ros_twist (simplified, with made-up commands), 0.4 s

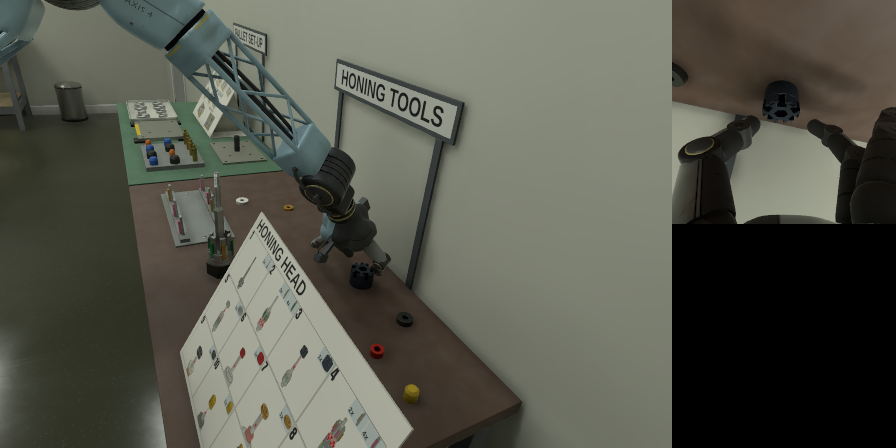R 760 -502 66, 50 -13 -85, 28 96 1, 64, tips 0 -45 176, 30 123 159, 0 43 178, -30 125 157. Camera 15 -759 580, 80 36 -48, 45 -89 9

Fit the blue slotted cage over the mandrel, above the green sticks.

twist: {linear: {x: -0.009, y: -0.006, z: -0.051}, angular: {x: 0.01, y: -0.02, z: 0.00}}
gripper: {position: 0.053}
thumb: {thumb_x: 0.000, thumb_y: 0.017, thumb_z: 0.000}
index: {index_x: 0.000, index_y: 0.000, index_z: 0.000}
middle: {middle_x: 0.000, middle_y: -0.016, middle_z: 0.000}
ring: {ring_x: 0.000, ring_y: 0.000, ring_z: 0.000}
